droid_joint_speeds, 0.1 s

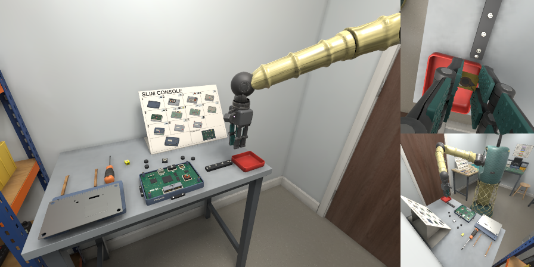R joints 135 69 27 112 96 67 -31, 626 -495 111, 0 -1 -100, 90 -44 0, 21. Torso joints 665. Base. Camera 329 110 472, 57 -70 -44, -77 -63 1

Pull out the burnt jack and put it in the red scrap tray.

[0.34, 0.52, -0.20, 0.09, -0.28, 0.25, -0.17, 1.00, 0.000, 0.000, 0.000, 0.00]
